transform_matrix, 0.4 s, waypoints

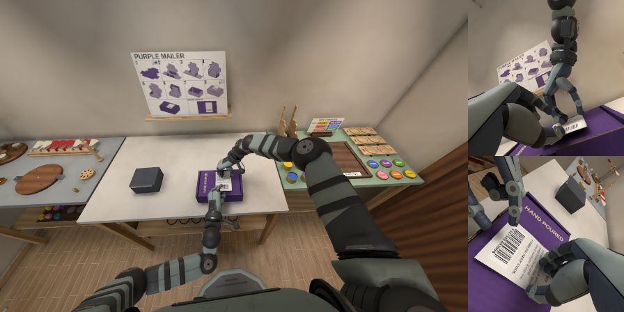R 570 -22 88, -6 -12 -99, 24 96 -13, 31, tips 13 18 105, 18 62 106, 3 60 105, -11 61 103. L 480 0 107, 77 -36 -52, -62 -23 -75, 12, tips 13 -22 105, 13 -57 106, 5 -36 62, -8 -34 55. Base. Camera 129 -9 727, 66 -8 -75, -11 -99 0
right matrix: -0.969 0.238 -0.064 0.570 0.244 0.962 -0.118 -0.022 0.033 -0.130 -0.991 0.088; gripper: 0.031; thumb: 0.013 0.018 0.105; index: 0.018 0.062 0.106; middle: 0.003 0.060 0.105; ring: -0.011 0.061 0.103
left matrix: -0.157 -0.616 0.772 0.480 -0.903 -0.226 -0.364 0.000 0.399 -0.755 -0.521 0.107; gripper: 0.012; thumb: 0.013 -0.022 0.105; index: 0.013 -0.057 0.106; middle: 0.005 -0.036 0.062; ring: -0.008 -0.034 0.055
base: 0.000 0.000 0.000

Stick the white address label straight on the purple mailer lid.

right matrix: -0.968 0.239 -0.072 0.569 0.246 0.961 -0.128 -0.023 0.038 -0.141 -0.989 0.082; gripper: 0.035; thumb: 0.013 0.017 0.105; index: 0.017 0.061 0.106; middle: 0.002 0.069 0.107
left matrix: -0.158 -0.617 0.771 0.483 -0.903 -0.225 -0.366 0.000 0.399 -0.754 -0.521 0.106; thumb: 0.013 -0.021 0.105; index: 0.013 -0.057 0.105; middle: 0.005 -0.037 0.062; ring: -0.008 -0.034 0.056
